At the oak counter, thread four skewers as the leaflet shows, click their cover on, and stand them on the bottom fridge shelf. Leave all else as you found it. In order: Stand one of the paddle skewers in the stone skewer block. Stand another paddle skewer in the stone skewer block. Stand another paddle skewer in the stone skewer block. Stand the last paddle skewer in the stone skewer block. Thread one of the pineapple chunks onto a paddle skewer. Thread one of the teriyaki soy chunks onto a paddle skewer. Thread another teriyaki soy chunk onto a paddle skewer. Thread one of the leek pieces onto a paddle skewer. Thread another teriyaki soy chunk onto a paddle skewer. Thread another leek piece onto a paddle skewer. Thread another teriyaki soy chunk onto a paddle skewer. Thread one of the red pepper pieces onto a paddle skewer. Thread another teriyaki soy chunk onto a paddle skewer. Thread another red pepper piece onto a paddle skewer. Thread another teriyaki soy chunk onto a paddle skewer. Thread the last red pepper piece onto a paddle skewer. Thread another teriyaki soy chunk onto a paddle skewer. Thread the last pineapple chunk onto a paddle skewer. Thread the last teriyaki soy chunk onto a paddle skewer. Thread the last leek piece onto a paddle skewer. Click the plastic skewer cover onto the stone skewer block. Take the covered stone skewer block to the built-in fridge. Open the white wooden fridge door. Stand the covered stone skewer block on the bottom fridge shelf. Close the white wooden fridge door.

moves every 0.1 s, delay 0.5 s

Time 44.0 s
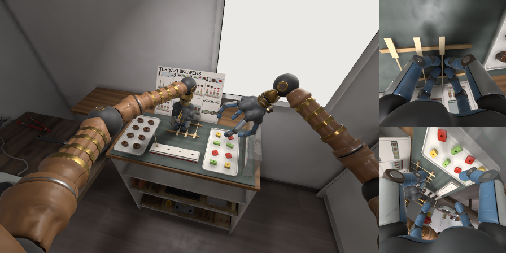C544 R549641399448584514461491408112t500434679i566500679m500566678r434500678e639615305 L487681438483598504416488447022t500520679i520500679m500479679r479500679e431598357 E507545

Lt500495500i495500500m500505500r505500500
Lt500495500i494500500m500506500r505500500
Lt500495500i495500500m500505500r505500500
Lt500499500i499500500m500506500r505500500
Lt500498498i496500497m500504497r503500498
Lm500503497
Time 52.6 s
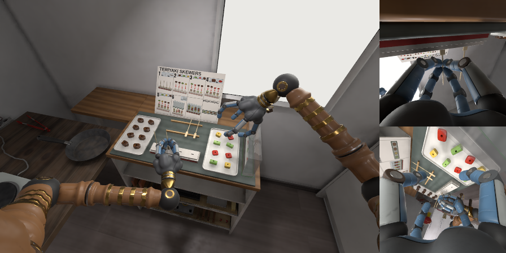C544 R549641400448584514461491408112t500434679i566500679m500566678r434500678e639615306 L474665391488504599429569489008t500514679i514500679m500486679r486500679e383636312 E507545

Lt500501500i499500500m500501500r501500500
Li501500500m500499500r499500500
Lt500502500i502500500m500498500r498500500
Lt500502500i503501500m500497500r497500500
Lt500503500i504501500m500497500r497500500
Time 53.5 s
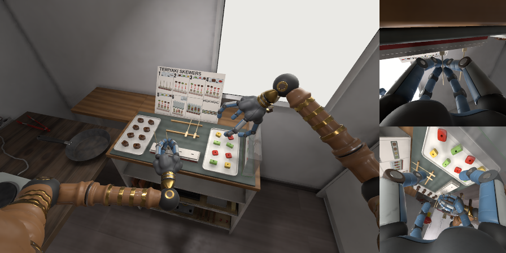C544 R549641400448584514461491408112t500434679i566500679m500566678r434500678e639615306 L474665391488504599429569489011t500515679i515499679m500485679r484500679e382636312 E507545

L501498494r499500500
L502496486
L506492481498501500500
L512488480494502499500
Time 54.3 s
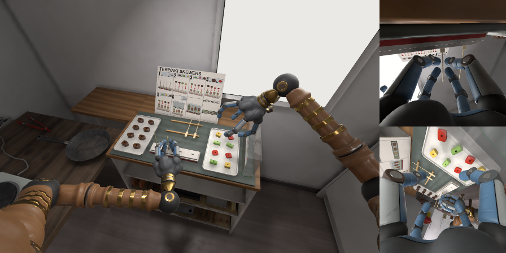C544 R549641400448584514461491408112t500434679i566500679m500566678r434500678e639615306 L475664387488505599429569489022t500521679i520500679m500479679r479500679e382636311 E507545

L518489511482504500500
L514493518482503503500
L511496524482502504500
L509497528482502504500
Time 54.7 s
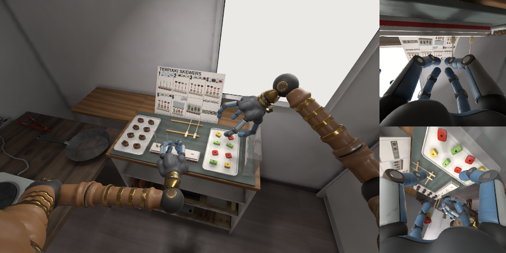C544 R549640400448584514461491408112t500434679i566500679m500566678r434500678e639615306 L484658382494523597430568479022t500521679i520500679m500479679r479500679e384637312 E507545

L507498530482502504500e517486525
L506499530482503504500
L507499530482503504500
L507499530482502504500
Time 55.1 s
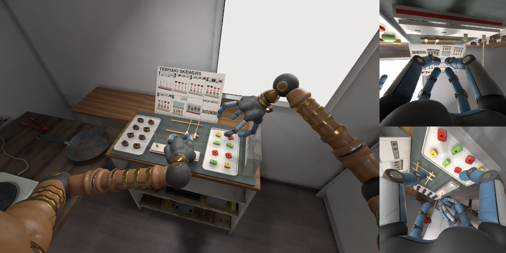C544 R549640400448584514461491408112t500434679i566500679m500566678r434500678e639615306 L492655388497549587427559464022t500521679i520500679m500479679r479500679e391638318 E507545

L506501530482502504500
L505502530482502504500
L504504529483502504500e524476525
L504505527484502504500e525476523
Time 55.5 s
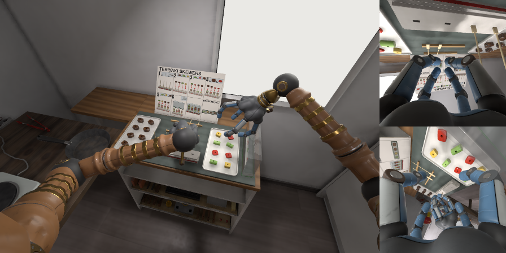C544 R549640400448584514461491408112t500434679i566500679m500566678r434500678e639615306 L495656401495571570423542453022t500521679i520500679m500479679r479500679e399632328 E507545

L503505525485502503500e526479520
L501506523486502503500e526481517
L500507521487501503500e526481515
L500507519489501503500
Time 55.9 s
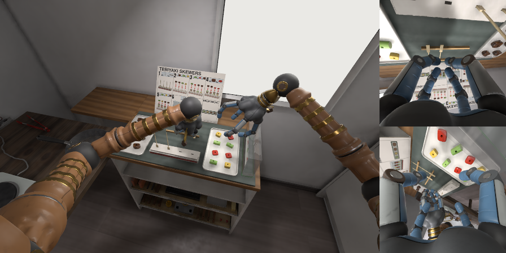C544 R549640399448584514461491408112t500434679i566500679m500566678r434500678e639615306 L498658414492587548419522446022t500521679i520500679m500479679r479500679e409624339 E507545

L500506517490501502500
L500506516491501502500
L500505514492501502500
L500506510493501502500
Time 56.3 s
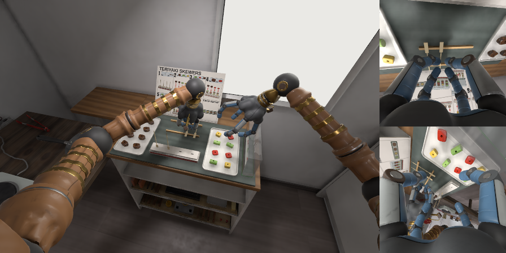C544 R549640399448584514461491408112t500434679i566500679m500566678r434500678e639614306 L499661424488596526417505444022t500521679i520500679m500479679r479500679e420614348 E507545

L500507508495501501500
L500509506
L499510504500500500500
L499509501
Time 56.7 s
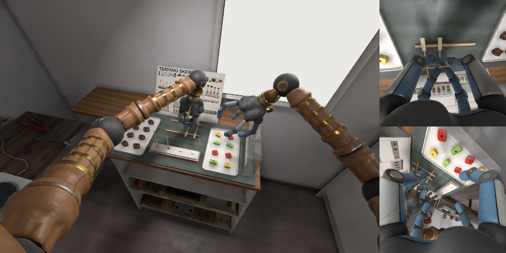C544 R549640399448584514461491408112t500434679i566500679m500566678r434500678e639615305 L499665432484598511416492446022t500521679i520500679m500479679r479500679e431607354 E507545

L499506500
L499504500
hold
L499500499
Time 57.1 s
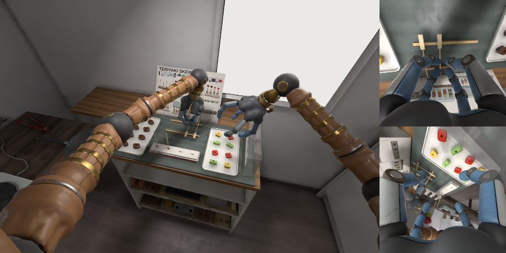C544 R549640399448584514461491408112t500434679i566500679m500566678r434500678e639615305 L499669435483598504416487447022t500521679i520500679m500479679r479500679e440604355 E507545

hold
hold
hold
L499506498
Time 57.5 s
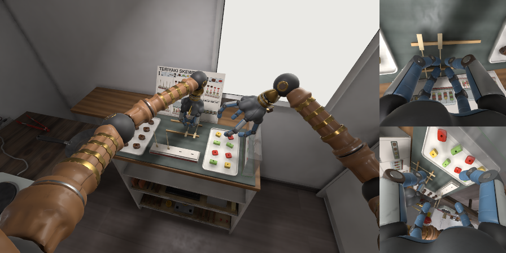C544 R549640399448584514461491408112t500434679i566500679m500566678r434500678e639615305 L499671436483598504416488447022t500521679i520500679m500479679r479500679e440604355 E507545

L499513497500501500500
L499515498
L499513499
L499510498
L499507498
L499503499
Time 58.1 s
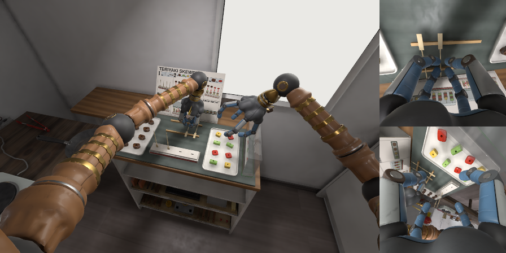C544 R549640399447584514461491408112t500434679i566500679m500566678r434500678e639615305 L499673436483598504416488447022t500521679i520500679m500479679r479500679e440605355 E507545

L499501499
L499500499
hold
hold
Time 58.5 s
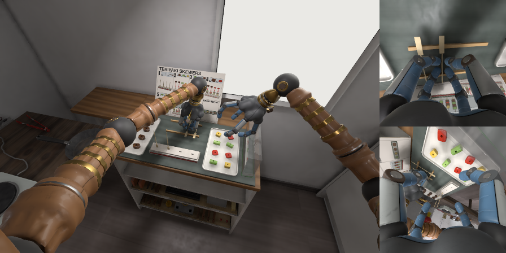C544 R549640399448584514461491408112t500434679i566500679m500566678r434500678e639615305 L499679435483598504416487448022t500521679i520500679m500479679r479500679e441608354 E507545

Lt500495500i495500500m500505500r505500500
hold
Lt500495500i494500500m500506500r506500500
Lt500495500i494500500m500506500r506500500
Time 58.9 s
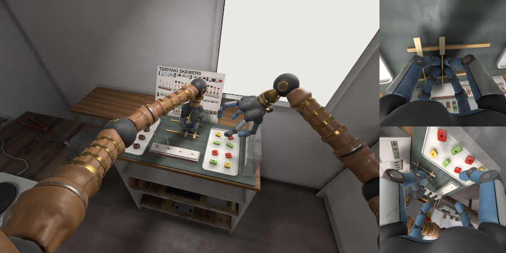C544 R549640399448584514461491408112t500434679i566500679m500566678r434500678e639615305 L499680435483598504416488448022t500521679i520500679m500479679r479500679e441608354 E507545

Lt500495500i494500500m500506500r506500500
Lt500499500i499500499m500506499r504500499
Lt500498498i496500497m500504497r504499497
hold
Li496501498m499502498
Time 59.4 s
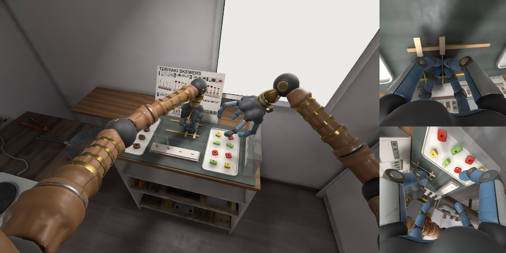C544 R549640399447584514461491408112t500434679i566500679m500566678r434500678e639615305 L499680435483598504416488448013t500516679i516500679m500484679r483500679e441608354 E507545

hold
L499497499
L499494499
L499490499
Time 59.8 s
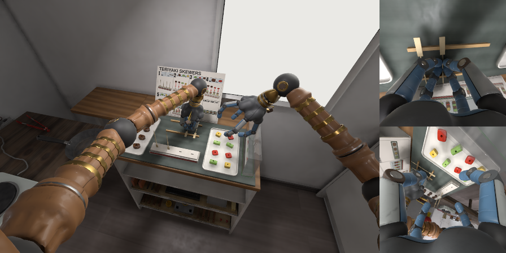C544 R549640399447584514461491408112t500434679i566500679m500566678r434500678e639615305 L499680435483598504416488448008t500514679i514500679m501487680r486501680e441608354 E507545

L499487499
L499486498e502490504
L499488498
L499490499
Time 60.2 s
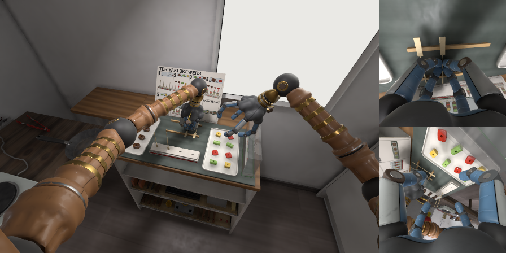C544 R549640399447584514461491408112t500434679i566500679m500566678r434500678e639615305 L499680435483598504416488448008t500514679i514500679m501487679r486501679e441608354 E507545

L499492499
L499494499
hold
L499498499i497502498m499503498r502498499
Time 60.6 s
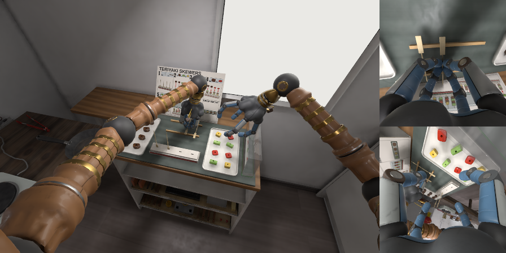C544 R549640399447584514461491408112t500434679i566500679m500566678r434500678e639615305 L499675435483598504416488448008t500514679i514500679m501487679r486501679e440606355 E507545

hold
hold
hold
L498495497503500499500
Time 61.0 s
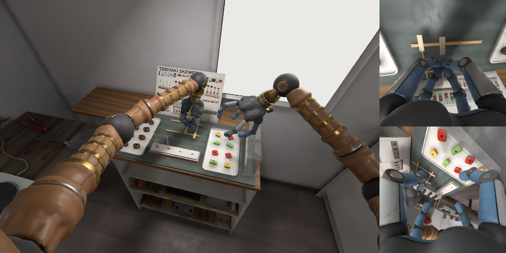C544 R549640399447584514461491408112t500434679i566500679m500566678r434500678e639615305 L499672435483598504416488448008t500514679i514500679m501487679r486501679e440605355 E507545

L497490494507499499500
L497485489512499498500
L496483485515499498500
L495483481516499498500
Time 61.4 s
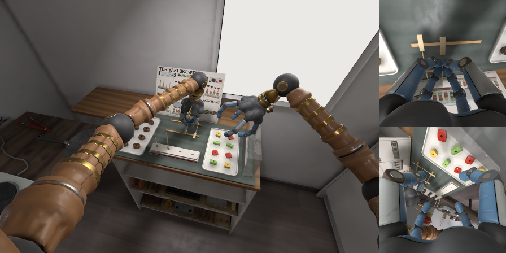C544 R549640399447584514461491408112t500434679i566500679m500566678r434500678e639615305 L499672435483598504416488448008t500514679i514500679m501487679r486500679e440604355 E507545

L496483478518498497500
L496485475518498497500
L496485475518499498500e473514486
L496486475518499498500e476512486
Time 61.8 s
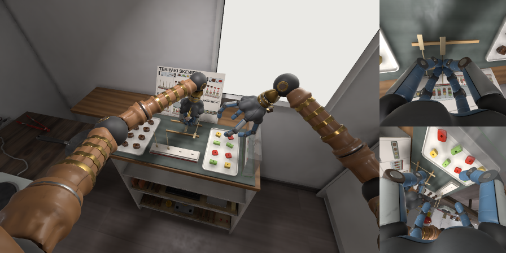C544 R549640399447584514461491408112t500434679i566500679m500566678r434500678e639615305 L499668434484598514416495446008t500514679i514500679m501487679r486500679e432607353 E507545

L496486474518498498500e479513485
L495487474519498497500e481514484
L495488474519498497500
L494490474518498498500
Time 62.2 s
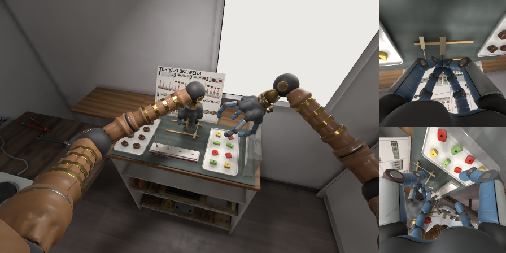C544 R549640399447584514461491408112t500434679i566500679m500566678r434500678e639615305 L498660426487591540417513445008t500514679i514500679m501487679r486500679e417616347 E507545

L494491474518498498500
L494492475518498498500
L494493476517498498500e489507489
L494494478516498498500
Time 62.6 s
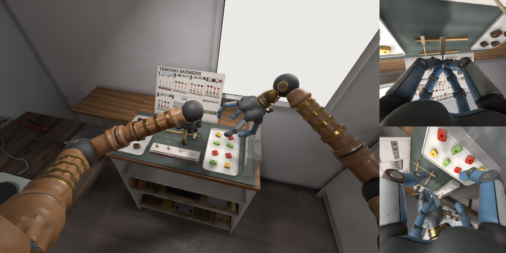C544 R549640399447584514461491408112t500434679i566500679m500566678r434500678e639615306 L496654416489576564419531450008t500514679i514500679m501487679r486500679e406622340 E507545

L495495480515499499500
L495498482513499499500
L496501484512498499500
L496505486511498499500
